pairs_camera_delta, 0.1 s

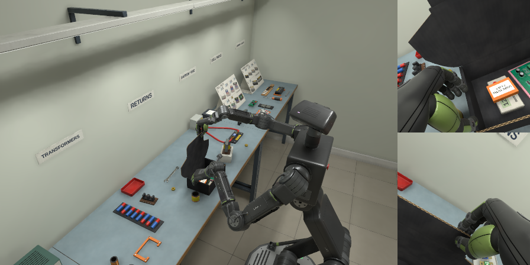R 9 16 1710, -19 86 47, -87 -37 32, 0, tips 15 39 124, 23 52 125, 5 52 124, -13 51 122, -27 50 109. L 21 292 1628, 8 71 70, 92 21 -33, 46, tips 16 -16 124, 21 -77 125, 4 -77 125, -12 -78 122, -28 -80 109. Base. Camera 1185, -1 -86 -52

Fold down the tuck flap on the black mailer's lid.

R: position x=+0 y=+0 z=+0 rotation rx=-0.1 ry=+0.1 rz=+0.1 thumb thumb_x=+3 thumb_y=+26 thumb_z=-12 index index_x=-3 index_y=-14 index_z=-6 middle middle_x=+0 middle_y=-6 middle_z=-3 ring ring_x=+1 ring_y=-6 ring_z=-3 little little_x=-1 little_y=+1 little_z=+0 | L: position x=+1 y=+8 z=+5 rotation rx=-0.1 ry=-0.2 rz=+0.3 grip=-1 thumb thumb_x=-2 thumb_y=+0 thumb_z=+1 index index_x=+1 index_y=+0 index_z=+0 middle middle_x=-1 middle_y=+0 middle_z=+0 ring ring_x=+0 ring_y=+0 ring_z=+0 little little_x=+0 little_y=+0 little_z=+0 | base forward=+0 left=+0 turn_left=+0.0
